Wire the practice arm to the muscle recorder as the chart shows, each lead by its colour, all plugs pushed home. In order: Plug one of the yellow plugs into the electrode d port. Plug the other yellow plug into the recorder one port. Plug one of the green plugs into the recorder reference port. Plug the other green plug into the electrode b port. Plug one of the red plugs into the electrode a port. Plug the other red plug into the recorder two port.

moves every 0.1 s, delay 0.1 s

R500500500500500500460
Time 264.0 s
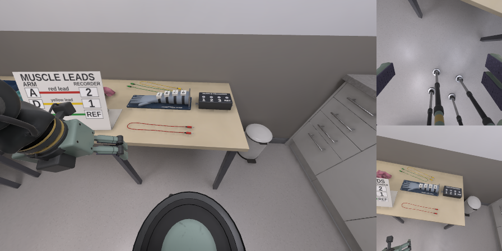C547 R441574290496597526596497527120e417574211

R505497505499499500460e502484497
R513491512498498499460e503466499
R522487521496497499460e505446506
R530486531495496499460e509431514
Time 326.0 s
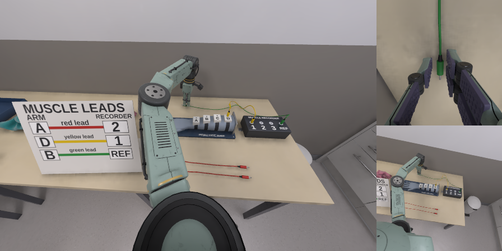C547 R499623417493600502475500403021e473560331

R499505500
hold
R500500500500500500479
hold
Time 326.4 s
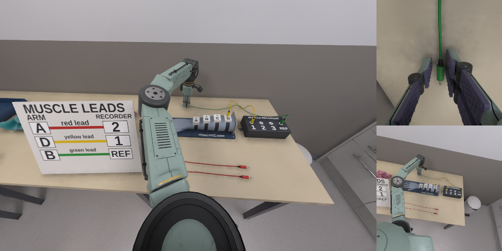C547 R499626417493600502475500403021e472561331

hold
hold
hold
hold
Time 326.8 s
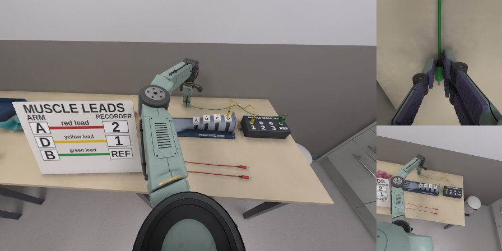C547 R499626417493600501475500403011e472561331

hold
hold
hold
hold
R500488500502500497500
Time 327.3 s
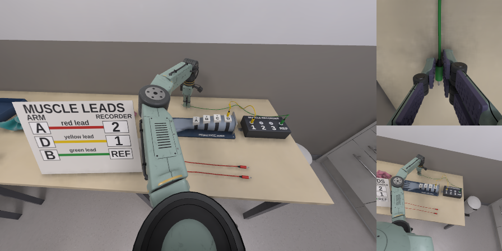C547 R499626417493600501475500403010e472561331

R500474499504499494500
R500459498506498490500
R501452496506497487500e474479483
R501449493507496485500e470477479
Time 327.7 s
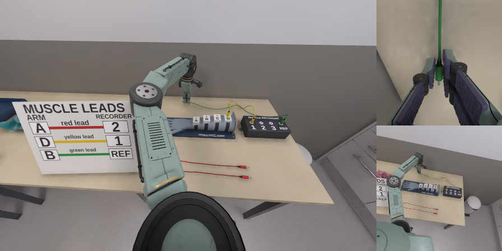C547 R499617417500600507476507403010e466557328

R503451490507495484500e468482477
R504455486506495484500e467488475
R505459483506494483500e467491475
R506466481506494483500e467495473
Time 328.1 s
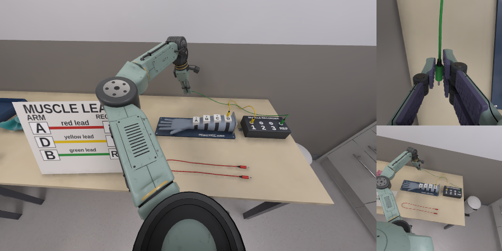C547 R500595412521596518486521403010e453548318

R507470479505493483500
R510475476504493483500
R512479473503493483500
R513485470502492483500
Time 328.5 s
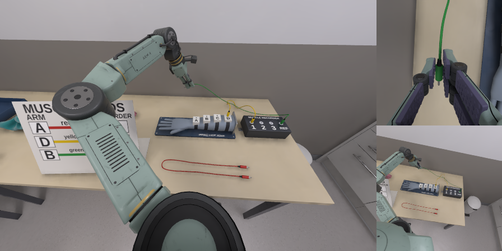C547 R503582404541587529503530405010e439547306

R515490469500492483500e473508469
R517497468499491483500e476508470
R520502466498491483500
R521508466497491484500
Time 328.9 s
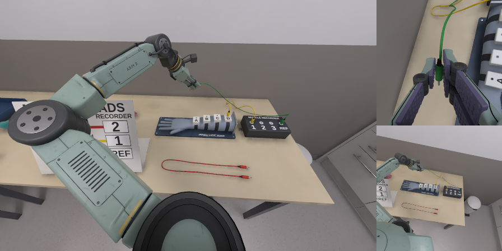C547 R509577390556574537522529407010e427550293

R523513467495491485500
R524520469494491485500e488507479
R524525473493491486500
R520527480493492488500
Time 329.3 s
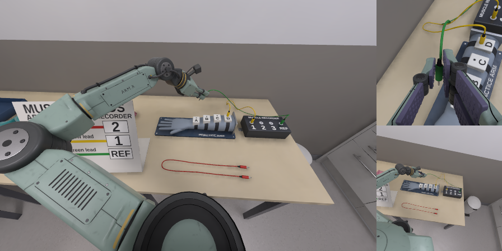C547 R519582376566563541540517410010e420554282

R515525488494494491500
R510521495495495494500
R506514499497497497500
R503507500
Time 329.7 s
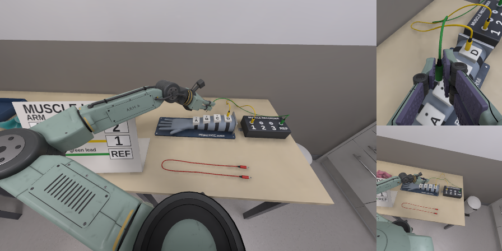C547 R526593370570557543551503414010e419555280

hold
R499500500500500500500
hold
R500500500
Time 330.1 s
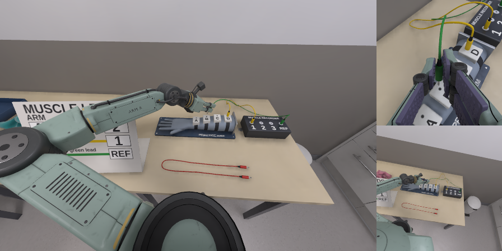C547 R526595370570556543552501414010e419555281

R500502500
R500505499
R500506498
R500506498
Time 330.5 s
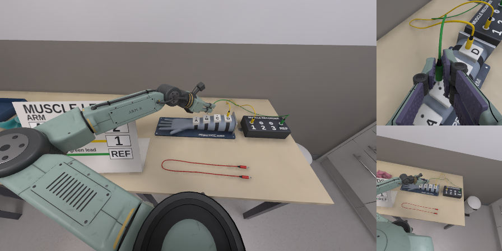C547 R526596370570556543552501414010e419556281

R499506499
R499506499
R500505500
R500505500
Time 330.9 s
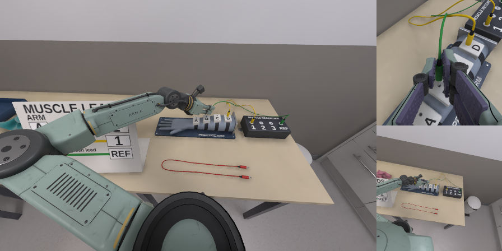C547 R526598370570556543552501414010e418556280

R500505500
R500505500
R500500500
hold
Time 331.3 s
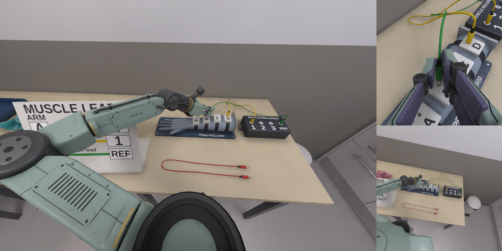C547 R526599370571556544552501414010e418557281

hold
hold
hold
hold
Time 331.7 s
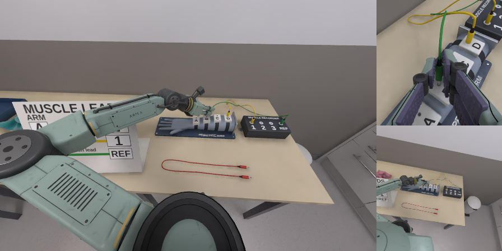C547 R526599370570557543552501414011e418557280

R499502500
R498504500
R497505499
R495505497
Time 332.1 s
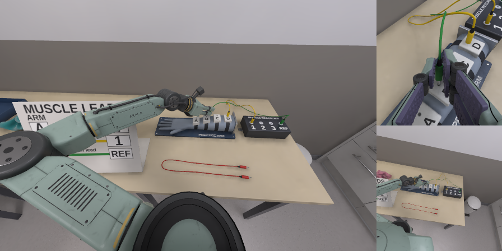C547 R526599370571556543552501414010e418558280

R493505496
R492505495
R491505495
R492506496
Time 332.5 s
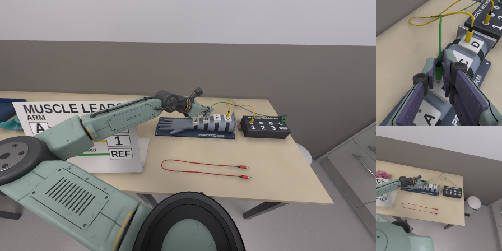C547 R524599369571555544552501414011e417559278

hold
R497505499
hold
hold
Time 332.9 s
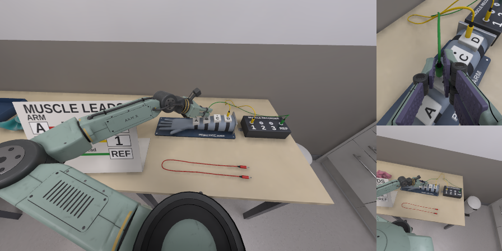C547 R523600368571555544552501414011e416560277

R499506500498500499500
R499509501496500498500
R499513501
R500516500
